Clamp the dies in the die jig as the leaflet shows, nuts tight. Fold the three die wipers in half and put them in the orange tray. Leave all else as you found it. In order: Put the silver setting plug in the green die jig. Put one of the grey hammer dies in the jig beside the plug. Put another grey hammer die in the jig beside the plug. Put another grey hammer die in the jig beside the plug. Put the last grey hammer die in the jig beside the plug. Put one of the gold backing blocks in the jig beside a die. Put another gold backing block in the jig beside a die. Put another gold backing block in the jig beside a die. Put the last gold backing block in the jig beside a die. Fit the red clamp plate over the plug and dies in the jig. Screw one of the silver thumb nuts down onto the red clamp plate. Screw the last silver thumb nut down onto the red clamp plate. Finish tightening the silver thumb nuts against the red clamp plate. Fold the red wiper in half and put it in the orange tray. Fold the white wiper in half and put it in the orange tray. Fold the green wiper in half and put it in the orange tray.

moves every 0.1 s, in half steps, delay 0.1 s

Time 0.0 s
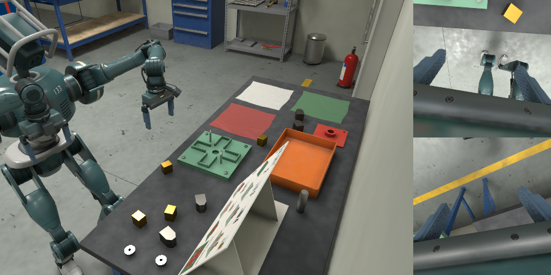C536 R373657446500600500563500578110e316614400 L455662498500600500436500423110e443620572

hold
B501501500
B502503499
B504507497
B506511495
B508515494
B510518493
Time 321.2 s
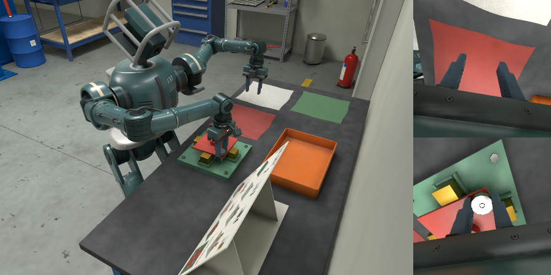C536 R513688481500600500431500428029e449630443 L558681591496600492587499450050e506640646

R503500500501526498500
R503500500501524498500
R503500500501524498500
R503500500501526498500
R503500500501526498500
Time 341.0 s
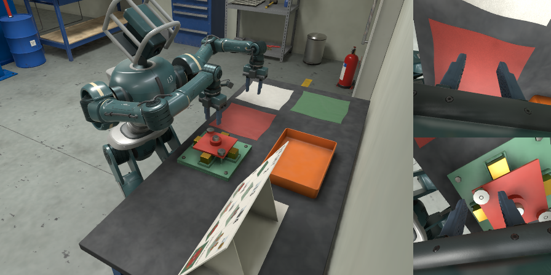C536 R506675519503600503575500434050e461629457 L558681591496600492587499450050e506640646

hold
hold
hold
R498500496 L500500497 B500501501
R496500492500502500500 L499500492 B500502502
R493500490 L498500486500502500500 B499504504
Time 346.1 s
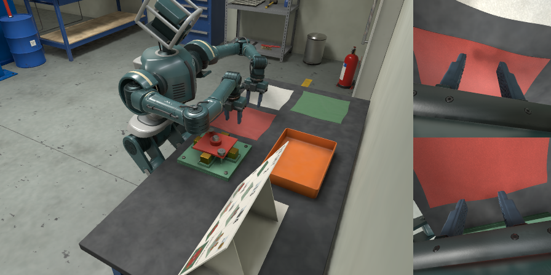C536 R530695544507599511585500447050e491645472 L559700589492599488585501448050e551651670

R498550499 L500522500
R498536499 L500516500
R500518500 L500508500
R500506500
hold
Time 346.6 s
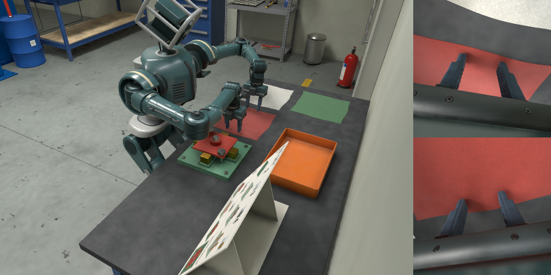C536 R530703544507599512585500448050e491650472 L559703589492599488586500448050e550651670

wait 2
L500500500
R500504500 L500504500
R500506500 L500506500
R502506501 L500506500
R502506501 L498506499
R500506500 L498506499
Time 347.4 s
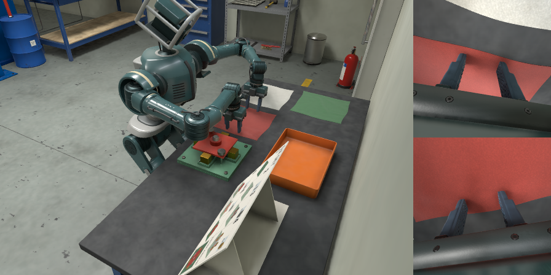C536 R531704545507599512585500448050e491650472 L559705589492599488586500448050e550652670

R500506500 L498506499
R500506500 L500506500
L500506500500502500500
hold
hold
hold
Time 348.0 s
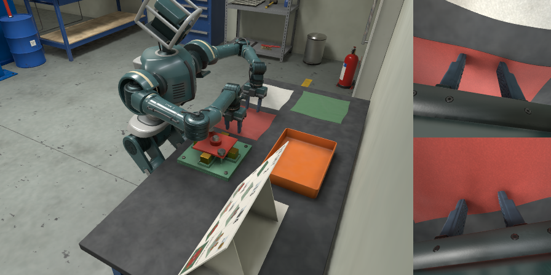C536 R531705545507599512585500448050e491651472 L559705589493599488585500448050e550652670

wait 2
R500506500500500500490 L500506500500500500490
R500506500500500500490 L500506500500500500490
R500506500500500500490 L500506500500500500490
R501506498498500499490 L501506498500500500490
R501506498498500499490 L501506498500500500490
R504506498500500500490 L503506500500500500490
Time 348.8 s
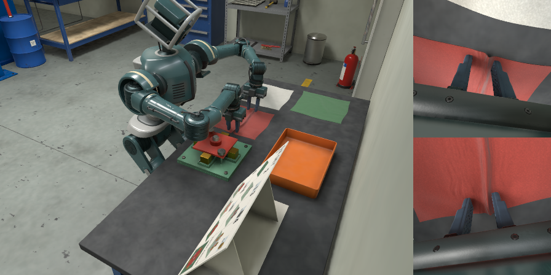C536 R530705545507599512585500448031e491651472 L558705589493599488585500448030e551652670

R504506498500500500490 L502506501500500500490
R502504497498500499490 L500506500499500502490
R501506498498500499490 L500506500499500502490
R500506500500500500493 L502506501500500500493
R500506500500500500494 L502506501500500500494
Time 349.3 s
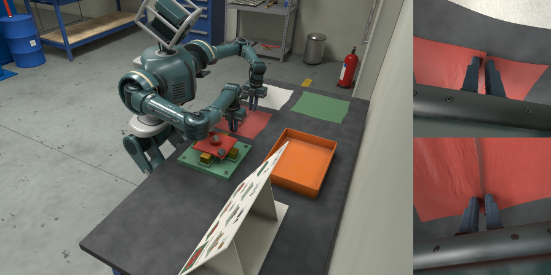C536 R531705545508599512585500448008e491651472 L559705589493599487585500448007e550652670

hold
L498506503502500501500
hold
hold
R497504500
hold
R497506500
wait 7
L496508502
hold
L498506503
hold
hold
hold
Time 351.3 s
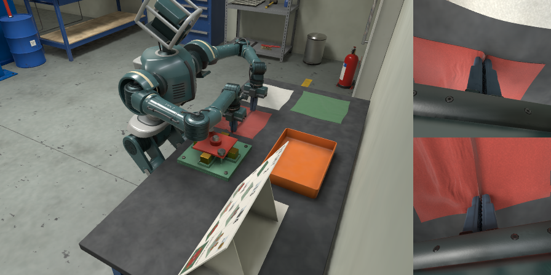C536 R531705544508599512585499448003e491651472 L559705589493599487585499448002e550652670

hold
hold
hold
hold
hold
hold
hold
hold
L496508502
hold
L498506503
R498508503
hold
R497506500
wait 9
L496508502
hold
L498506503
hold
hold
hold
hold
hold
hold
hold
hold
R496500502 L496498505
R496490502500502503500 L496490505
R496476502 L498476503
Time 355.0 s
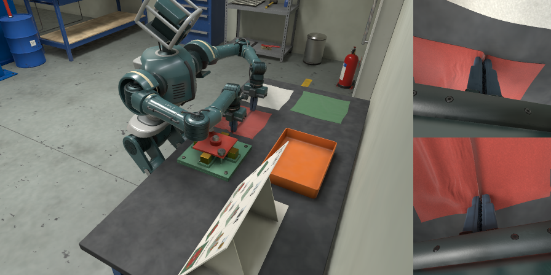C536 R531705544508599512585500448003e491651472 L559705589493599488585500448002e550652670

R498466499 L499466502502502501500
R498462499 L499462502
R501462498 L502462501
R501462498 L502464501
R500462500 L502464501
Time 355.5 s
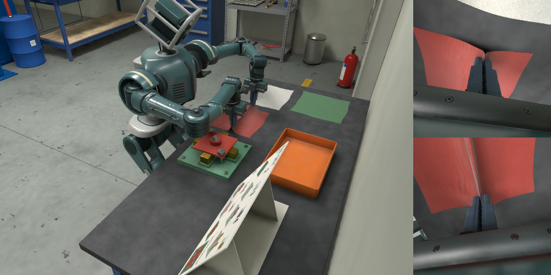C536 R530695545507599512585500447003e491645472 L558696589492599489585501447002e551650670

R500462500 L500464500
R501464498 L501462498
R502464497 L504462498
R504464498 L504464498
R504464498 L504464498
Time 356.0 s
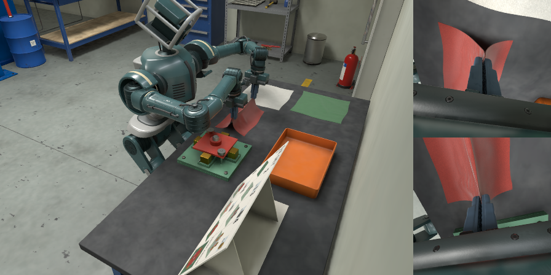C536 R531685544507599512585500447003e491640473 L559686589492599489585501447002e553649668

R505462496 L504464498
R505464496 L505464496
R509464494 L509464494
R512466491 L512466491
R514468488 L514468488
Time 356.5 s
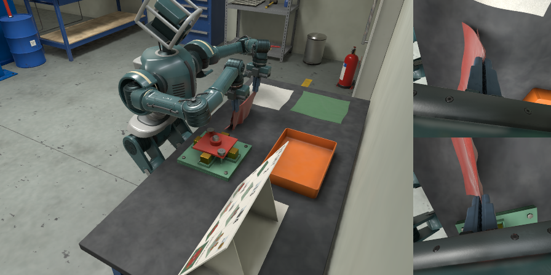C536 R532677543507599512585500447003e491636473 L560677588492599489585501447002e555648665

R517470488 L518470486
R518472486 L518472486
R519476484 L518476486
R518480486 L517480488
R513484490 L513486490
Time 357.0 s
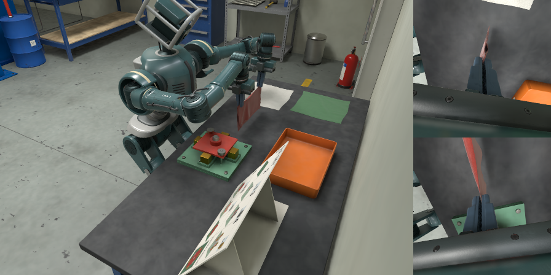C536 R536669540507599512585500448003e491633474 L564669585492599489585501447002e559647659

R508490493 L510490493
hold
R501500498
hold
hold
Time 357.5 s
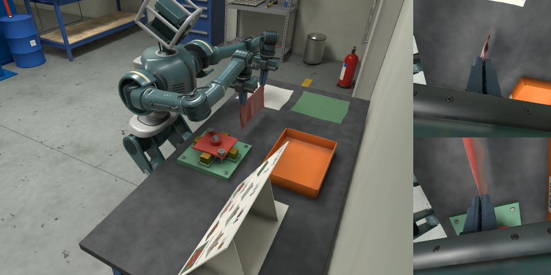C536 R538667538507599512585501448003e491632474 L566667583492599489585501447002e561646656

hold
hold
hold
hold
hold
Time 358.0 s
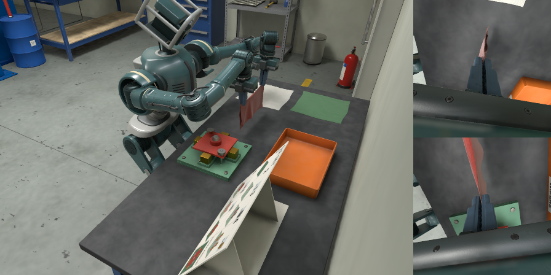C536 R538667538507599512585500448003e491632474 L566667583492599489585501447002e561646656

hold
hold
hold
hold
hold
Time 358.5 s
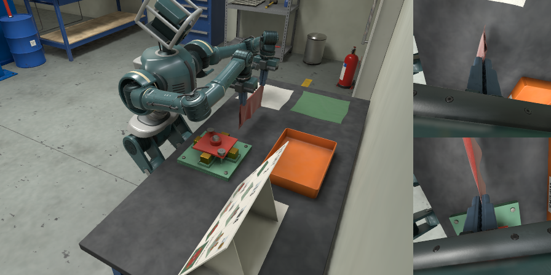C536 R538667538507599512585500448003e491632474 L566667583492599489585501447002e561646656

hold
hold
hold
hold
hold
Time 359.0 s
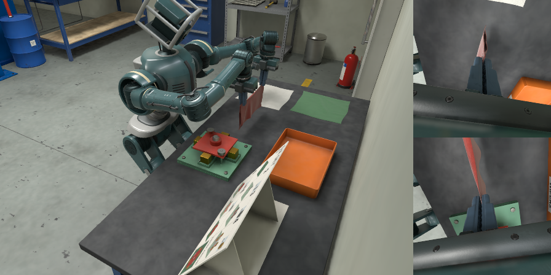C536 R538667538507599512585500448003e491632474 L566667583492599489585501447002e561646656

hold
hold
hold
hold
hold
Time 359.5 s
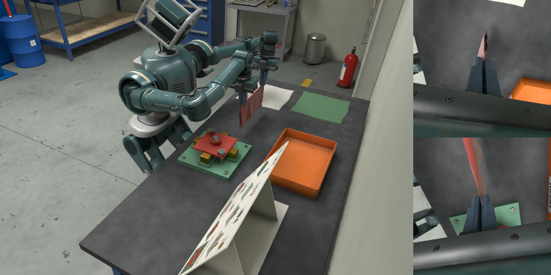C536 R538667538507599512585500448003e491632474 L566667583492599489585501447002e561646656

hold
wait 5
R509494492 L507494490498498499500e505492494
R517486480498500499500e498496499 L517488478498496496500e508482486
R528480466496500495500e494490495 L527482465496498495500e512476474
R533478457495502494500 L531478456496500495500e518476463
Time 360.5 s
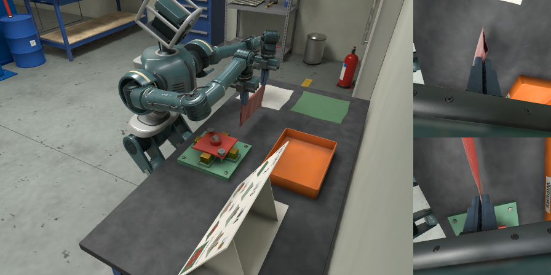C536 R540665537507599512585500448003e491631474 L568666581493599488586499448002e562644655

R533476450495502494495 L533478453496498492500e517474460
R531478449495502494500 L533478450496498492500e516478462
R531480449496502492500 L531480449496498492500
R530484447494500491500 L530484447496498492500
R528488446494500491500 L527490448496498492500
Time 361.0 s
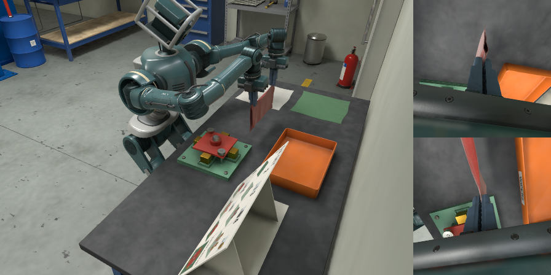C536 R548660524513599508584493447002e488628472 L576660568499599485586493449002e566639644

R525492447495502494500 L524494448494500491500
R522494444495502494500 L524496445494500491500
R517496440496500492500 L521496443495498494500
R514496438496500492500 L516496439495498494500
R513498437495502494500 L514496438496498492500
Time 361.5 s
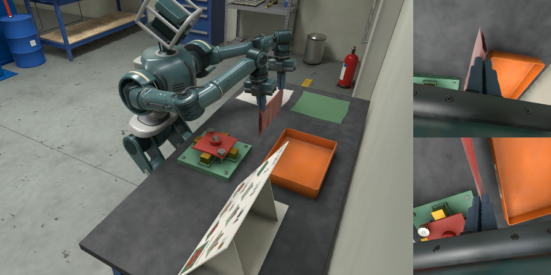C536 R554657510520598504583485447002e485628468 L582658554506598481586485451002e569637632

R513498437495502494500 L514498438496498492500
R514498435495502494500 L512498438496500492500
R514498435495500494500 L513498440496500492500
R514498438494500491500 L517498440494498491500
R519500442494502491500 L521500443494498491500
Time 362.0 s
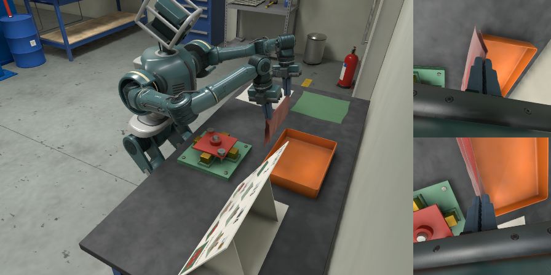C536 R558657491526596499582477447002e479629462 L586657536513596477585477452002e571635616

R522500444493502492500 L524500445494498491500
R527502445493502492500 L527504448494498491500
R527504445494502491500 L530506447494498491500
R529508445493502490500 L533510447494498491500
R531512446493502490500 L534512448494498488500
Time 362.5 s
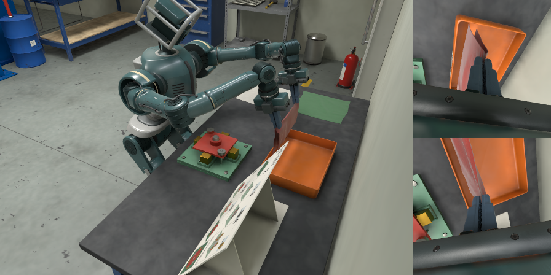C536 R564657478533594495579469447002e478630461 L592658523520594473584469455002e570634607

R534514448493502490500 L536514452494498488500
R537514451493502490500 L538516456494498488500
R539514455493502490500 L543516460493498490500
R540516460493502490500 L545518464494498491500
R542518464493502490500 L547518468496498489500
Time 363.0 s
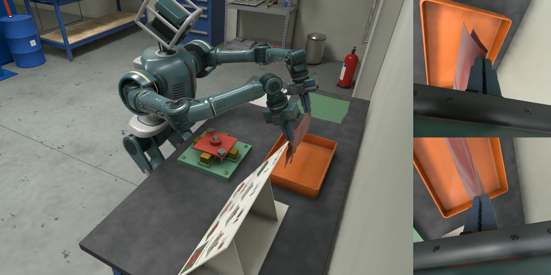C536 R573661465541590489575460448002e479632462 L601661509529590468581459458002e568635597

R547520465493502490500 L549520469496498489500
R547522468493502490500 L551522473494498491500
R546522469494502491500 L551526473494498491500
R542522471494500491500 L545526477494498491500
R538520473495500494500 L542522481496498492500
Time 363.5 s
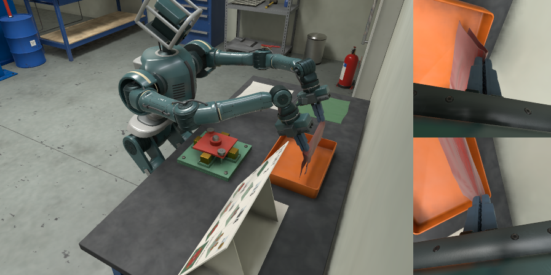C536 R586667456549586484570450449002e487636468 L614667500537586464578450462002e565638587

R529516482495502494500 L534516488498498493500
R520512487 L525514494
R510506493 L514508498
L506504502500500497500
hold
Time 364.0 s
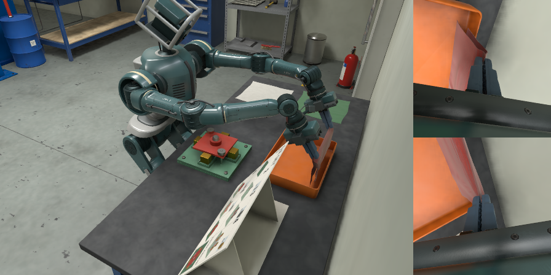C536 R592670452552583482568447450002e490638472 L620671496540583462576447463002e563639583

hold
hold
hold
L504500505
hold
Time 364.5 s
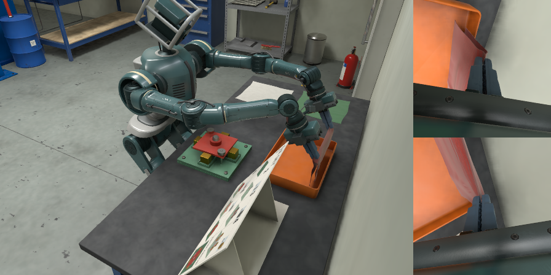C536 R592670452552583482568446450002e490638472 L619671496541583462575446463002e563639583

hold
hold
hold
hold
hold
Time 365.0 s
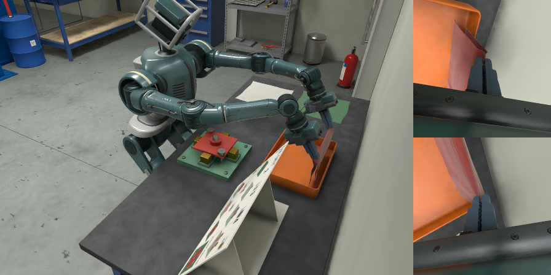C536 R592670452552583482568446450002e490638472 L619671496541583462575446463002e563639583

hold
hold
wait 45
R496506502498500499500 L501506506
R492512507500500497500 L495512506500496500500
R487520510500500497500 L490520510
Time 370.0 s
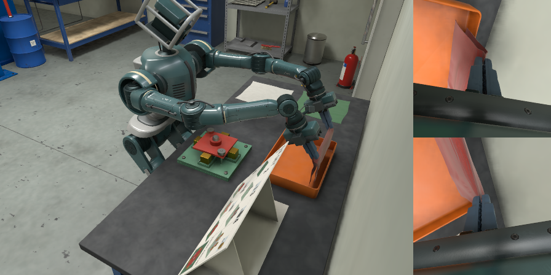C536 R591671452553583481568446451002e489639470 L619672496541583462576446464002e563640584

R485522514498502496500 L485524514500498497500
R482524514 L482524517
R478522513500500497500 L481522516500500497500
R478520513 L478520513498500499500
R476520512 L478520513498500499500
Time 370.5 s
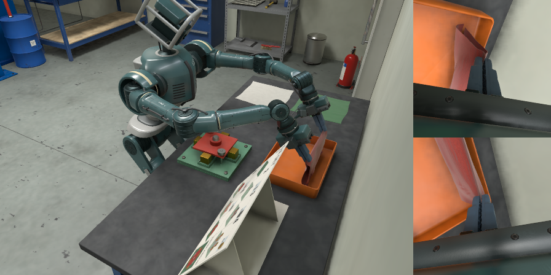C536 R587676455555581480566443451002e483642464 L615677500543582462575444465002e566643590

R478522513 L479522514
R478524513 L478524513
R479522511 L480524513
R479522511 L480524513
R480524513 L480524513
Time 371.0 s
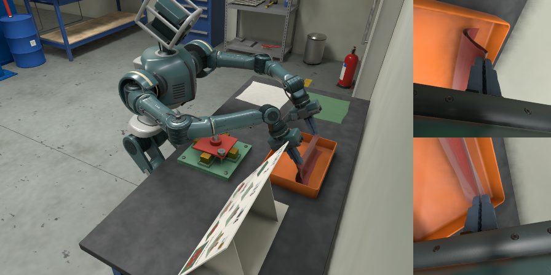C536 R581683459555581480566443451002e477645459 L608683503543581461575443465002e569647598

R480526510 L479524511
R479524511 L479522511
R479524511 L479524511
R480524513 L482524511
R482526511 L482524511
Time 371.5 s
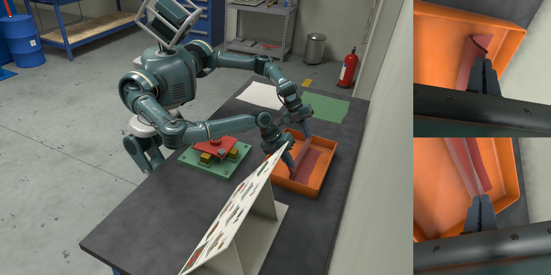C536 R575689462555581480566443451002e472648456 L603690506543581461575444465002e570650603

R480524510 L479524511
R479524511 L479524511
R479524511 L479524511
R480524513 L479522511
R480522513 L480522513
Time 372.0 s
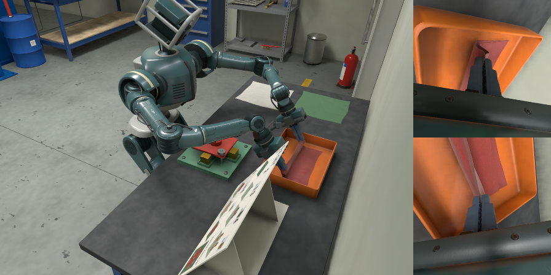C536 R570695465555581480566443451002e469650454 L598695509543581461575444465002e570653606

R479520511 L480522513
R479518511 L479518511
R482516511 L480514510
R487512508 L487512508
R491508506 L491510506
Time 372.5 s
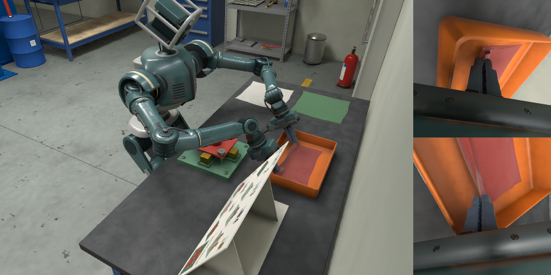C536 R565700468555581480566443451002e466653452 L593700512543581461575444465002e570655609

hold
hold
hold
R500500500500500500518 L500500500500500500517
hold
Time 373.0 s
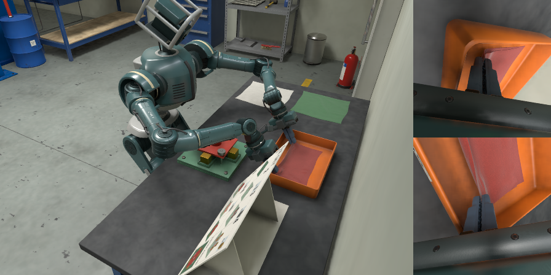C536 R565700468555581480566443451003e465653452 L592701513543581461575444465002e570656610

hold
hold
hold
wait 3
R489498504 L492492504
R480490507501500498500 L486482509500502497500
